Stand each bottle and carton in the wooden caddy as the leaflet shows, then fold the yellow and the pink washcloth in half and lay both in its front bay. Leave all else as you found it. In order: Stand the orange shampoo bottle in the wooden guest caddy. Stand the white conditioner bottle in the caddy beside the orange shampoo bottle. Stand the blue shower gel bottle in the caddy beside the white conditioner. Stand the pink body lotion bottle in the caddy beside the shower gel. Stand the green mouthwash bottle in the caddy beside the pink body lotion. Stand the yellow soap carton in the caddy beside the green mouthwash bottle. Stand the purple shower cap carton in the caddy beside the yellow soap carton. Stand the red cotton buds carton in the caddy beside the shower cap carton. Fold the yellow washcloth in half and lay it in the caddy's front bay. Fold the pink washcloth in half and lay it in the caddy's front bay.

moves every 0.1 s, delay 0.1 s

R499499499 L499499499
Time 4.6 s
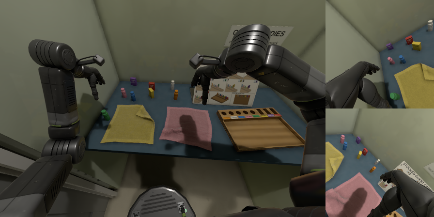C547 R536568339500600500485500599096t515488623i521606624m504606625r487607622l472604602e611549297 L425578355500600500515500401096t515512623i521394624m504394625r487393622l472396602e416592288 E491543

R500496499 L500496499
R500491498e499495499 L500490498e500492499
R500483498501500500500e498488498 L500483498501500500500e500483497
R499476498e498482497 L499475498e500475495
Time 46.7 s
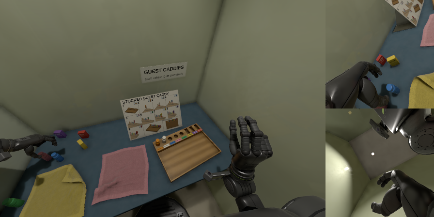C542 R554560302498445584484418446050t515514624i524579625m506580625r490540566l478539559e578619203 L342639322500600500466500406058t515490625i524417626m506416625r490460566l478461560e367583233 E491543

L502500501
hold
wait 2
L501508502500499500500t500498500i500502500m500503500
L501518502t500495500i500505500m500505500
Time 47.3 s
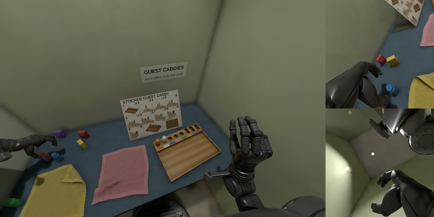C542 R554560302498445584484418446050t515514624i524579625m506580625r490540566l478539559e578619203 L342639322500600500466500406058t515490625i524417626m506416625r490460566l478461560e367583232 E491543

L501525502m500505500
L501524501t500496500i500505500m500505500
L501522501t500496500i500505500m500505500
L501519501499500500500t500496500i500506500m500505500
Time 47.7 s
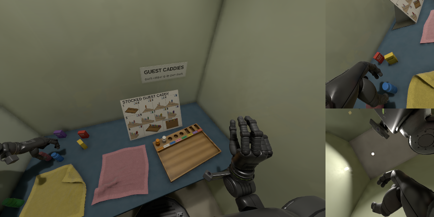C542 R554560302498445584484418446050t515514624i524579625m506580625r490540566l478539559e578619203 L342648322500600501467501406047t515485625i524423626m506423625r490460566l478461560e369588234 E491543

L501512501t500496500i500506500m500505500
Lt500496500i500506500m500505500
Lt500495500i500506500m500505500
Lt500495500i500506500m500505500
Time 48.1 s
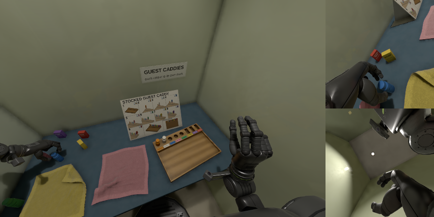C542 R554560302498445584484418446050t515514624i524579625m506580625r490540566l478539559e578619203 L342652322500600500467500406035t515480625i524430626m506429625r490460566l478461560e370589236 E491543

Lt500495500i500506500m500505500
Lt500495500i500506500m500505500
Lt500495500i500506500m500505500
Lt500494500i500506500m500505500
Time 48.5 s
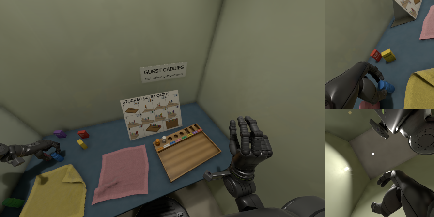C542 R554560302498445584484418446050t515514624i524579625m506580625r490540566l478539559e578619203 L342652322500600500467500406024t515475625i524437626m506435625r490460566l478461560e370589236 E491543

Lt500499500m500505500
Li500501499m500505500
Lm500505500
Lt500494499i499504499m500500499
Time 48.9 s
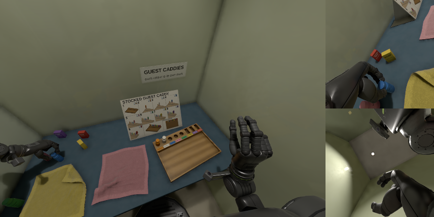C542 R554560302498445584484418446050t515514624i524579625m506580625r490540566l478539559e578619203 L342652322500600500467500406018t515474625i524440626m506441626r490460566l478461560e370589236 E491543

Lt500489498i499507499m500501499r500500499l501499499
L501492501t501487497m500502498r500500497l501499497
L501477501t501489497i499507498m500504498
L509466503r500500497l501500497
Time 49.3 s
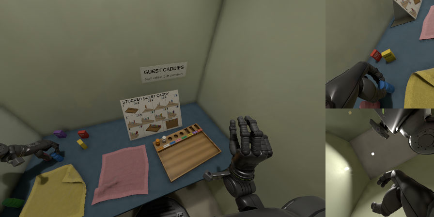C542 R554560302498445584484418446050t515514624i524579625m506580625r490540566l478539559e578619203 L343650322500600500467500406016t514472625i524441626m507441625r490460564l479460558e369588235 E491543

L526464506r500500497
L544472509t502489497r500500497l500500498
L555482511r500500497l500500498
L560490512500501499500i498507497m499505498r500500497l500500498e497493493
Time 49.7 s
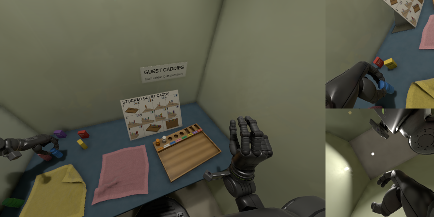C542 R554560302498445584484418446050t515514624i524579625m506580625r490540566l478539559e578619203 L353639324500600500467500406016t514472625i524441626m507441625r490460560l479460555e367582230 E491543

L562493513t502488497l500499498
L561493513r500499498l500499498
L562494513500501500500i499508498l500499498
L561494513r499499499
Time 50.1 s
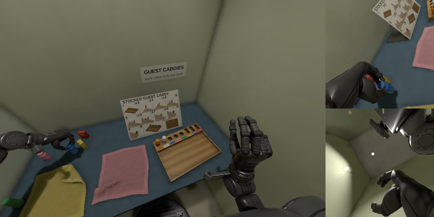C542 R554560302498445584484418446050t515514624i524579625m506580625r490540566l478539559e578619203 L373636328500600500466500406016t514472624i524441626m506441625r491460558l479460553e366582229 E491543

L561493513500501500500r499499499l500499499
L561493513t502487497
L562493512500501499500r500499499
L561494512t503487497i498509497r500498499
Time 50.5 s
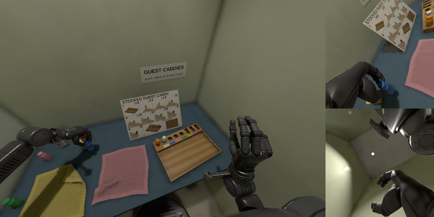C542 R554560302498445584484418446050t515514624i524579625m506580625r490540566l478539559e578619203 L396634332500600500465500406015t514472624i525441626m506442625r490459557l478458551e369587235 E491543

L562493513
L562493513500501500500
L562493513
L561494513500501500500
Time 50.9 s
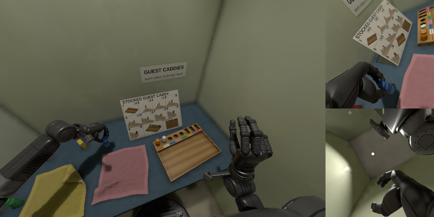C542 R554560302498445584484418446050t515514624i524579625m506580625r490540566l478539559e578619203 L419632336500600500464500407015t515472625i525441626m506442625r490457556l478458551e376596245 E491543

L561494513500501500500
L561493512
L561493512500501500500
L561493512
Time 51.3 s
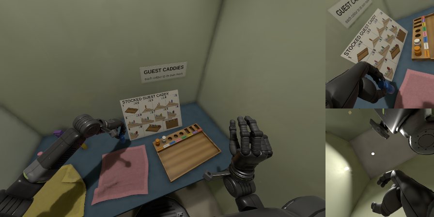C542 R554560302498445584484418446050t515514624i524579625m506580625r490540566l478539559e577619202 L442629340500600500463500407015t515472625i525441626m506442625r490457556l478458551e387604259 E491543

L562494512500501500500
L561494512
L560494512500501500500
L560493512i497510497
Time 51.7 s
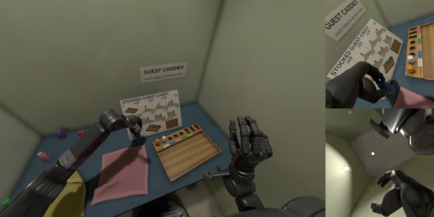C542 R554560302498445584484418446050t515514624i524579625m506580625r490540566l478539559e577619202 L468627345500600500462500407015t515472625i525441626m506442625r490457556l478458551e406608276 E491543

L560493512501501500500
L560494512
L559494512500501499500
L556500511500501499500
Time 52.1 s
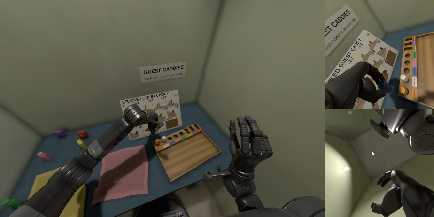C542 R554560302498445584484418446050t515514624i524579625m506580625r490540566l478539559e577619202 L488625349500600500461500408015t515472625i524441627m506442625r490457556l478458551e420607284 E491543

L551509510
L539521508
L526530505
L513535502
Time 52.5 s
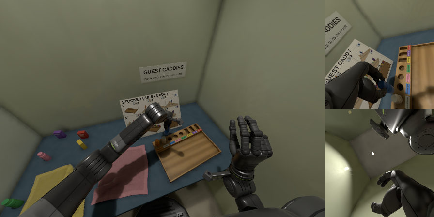C542 R554560302498445584484417446050t515514624i524579625m506580625r490540566l478539559e577619202 L507628353500600500460500408015t515472625i524441627m506442625r490457556l478458551e436606289 E491543

L505534501
L500526500
hold
hold
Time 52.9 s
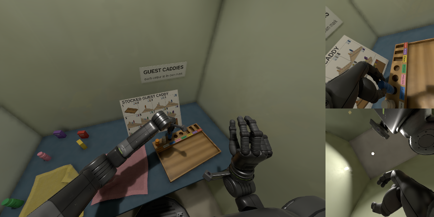C542 R554560302498445584484418446050t515514624i524579625m506580625r490540566l478539559e577619202 L511640353500600500460500408015t515472625i524441627m506442625r490457556l478458551e439610286 E491543

hold
hold
L499500500500501500500
hold
L498500501500500499500t501487497i498511496m501503499
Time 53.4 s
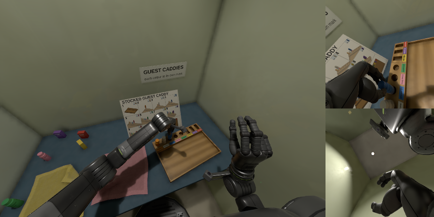C542 R554560302498445584484418446050t515514624i524579625m506580625r490540566l478539559e577619202 L511641353500600500460500408015t515472625i524441627m506442625r490457556l478458551e439610285 E491543

L498500501
L498501500500500498500
L498501500500500498500
L498501500500500497500
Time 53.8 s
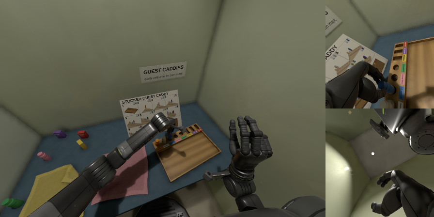C542 R554560302498445584484418446050t515514624i524579625m506580625r490540566l478539559e577619202 L511642353502600500460501408015t514472625i525442626m507442625r490457556l478458551e438610285 E491543

L498500500
L498501500500500498500t503486496
L498501500500500498500
L498502500500500498500
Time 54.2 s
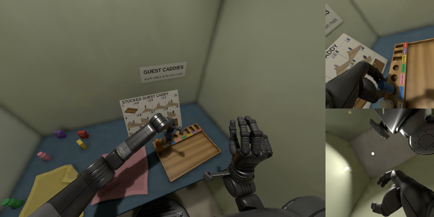C542 R554560302498445584484418446050t515514624i524579625m506580625r490540566l478539559e577619202 L511642353505600500460502408015t514472625i525442626m507442625r490457556l478458551e437611284 E491543

L499503499
L499505500
L499506500
L499506500e497500500
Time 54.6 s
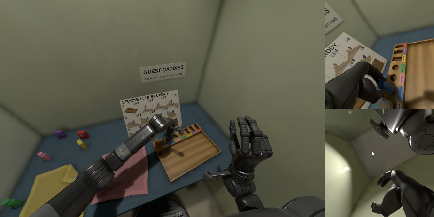C542 R554560302498445584484418446050t515514624i524579625m506580625r490540566l478539559e577619202 L511644353506600500460503408015t514472625i525442626m507442625r490457556l478458551e437612283 E491543

L499505500
L498505501
L498505501t504486497
L499506500
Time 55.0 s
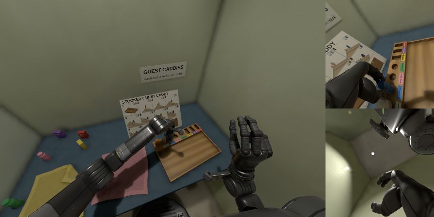C542 R554560302498445584484418446050t515514624i524579625m506580625r490540566l478539559e577619202 L510646353506600500460503408015t515472625i525442626m507442625r490457556l478458551e436612283 E491543

L499505500
L499505500
L499505501
L499506500
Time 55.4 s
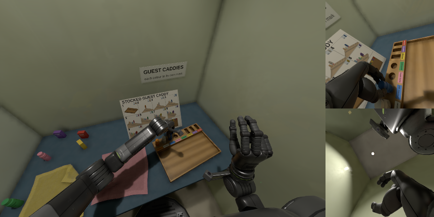C542 R554560302498445584484418446050t515514624i524579625m506580625r490540566l478539559e577619202 L511648353506600500460503408015t515472625i525442626m507442625r490457556l478458551e436613282 E491543

L499506500
L499506500
hold
L499499500
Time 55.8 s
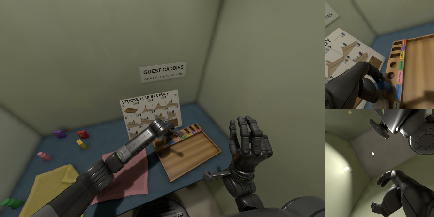C542 R554560302498445584484418446050t515514624i524579625m506580625r490540566l478539559e577619202 L511650353506600500460503408015t516472625i525442626m507442625r490457556l478458551e437613282 E491543

hold
hold
hold
hold
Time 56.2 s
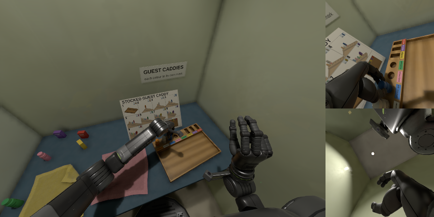C542 R554560302498445584484418446050t515514624i524579625m506580625r490540566l478539559e577619202 L511650353506600500460503408015t516472625i525442626m507442625r490457556l478458551e437613282 E491543

hold
L498499500t502489497i497509497m500502499
Lt501496499i499503499m500501500
L498498501t500501500i500499500m500499500
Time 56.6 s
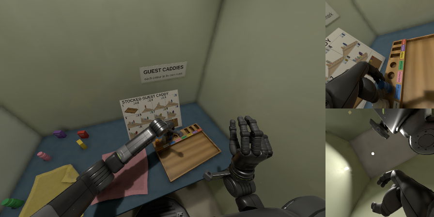C542 R554560302498445584484418446050t515514624i524579625m506580625r490540566l478539559e577619202 L511650353506600500460503408016t516472625i524441626m507442625r490457556l478458551e437613282 E491543

L499498501t500501500m500499500
Lt500501500i500498500m500498500
L499498500t500502500i500498500m500498500
L499498500t500504500i500494500m500494500r500501501l500500501
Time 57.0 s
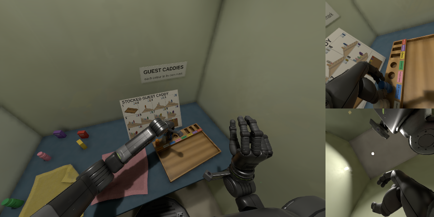C542 R554560302498445584484418446050t515514624i524579625m506580625r490540566l478539559e577619202 L510649353506600500460503408019t516474625i525440626m507440625r490457556l478458551e437613282 E491543

L499495500t500508499i500488499m500489500r500502504l501502503
L499485500t500512499i499484499m500485500r500501503l501502505
L495474500t500514499i499483499m500483500r500501506l500501503
L479472497500497500500t500509500m499488500
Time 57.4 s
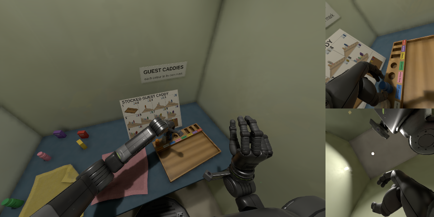C542 R554560302498445584484418446050t515514624i524579625m506580625r490540566l478539559e577619202 L511647353506600500460503408039t515482624i524428626m507429625r490459559l479460554e436613282 E491543

L460478494500493500500t500503500r500500504l500500502
L445488491500490500500r500500502
L438495490499490500500m500499500r500500502
L437499490499490500500l500500502
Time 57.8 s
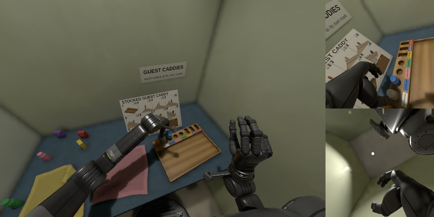C542 R553560302498445584484418446050t515514624i524579625m506580625r490540566l478539559e577619202 L495638351506600501469503405058t515490624i524416625m506417625r490459564l478460557e423613278 E491543

L437500490499490501500r500501501e457501478
L438500490499489501500r500501501e458498477
L438500491499489501500l501500501
L438500490499489500500
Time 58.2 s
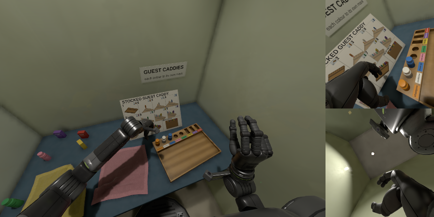C542 R554559302498445584484418446050t515514624i524579625m506580625r490540566l478539559e577619202 L472638347505600501482502402058t515490624i524416625m506417625r490460566l478460559e408613269 E491543

L437500491499490501500l501501501
L437500490499490501500
L437500491499490501500
L438500491500489500500
